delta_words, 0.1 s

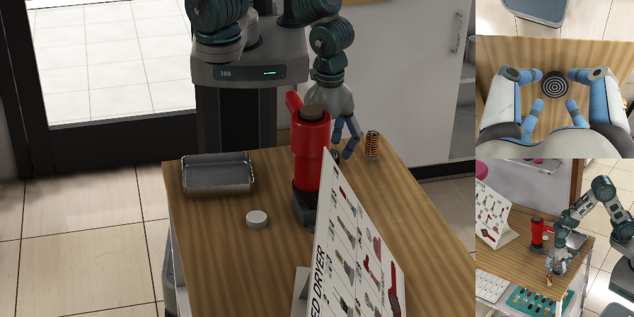R 175 861 1401, 0 100 0, 85 0 -52, 70, tips 0 -44 158, 45 0 158, 0 45 157, -45 0 158. Base. Camera 901, -1 53 84, 100 3 0

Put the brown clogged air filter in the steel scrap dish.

R up 48 tipaway 0 close 9t500505500i494500500m500495500r505500500 B500500500
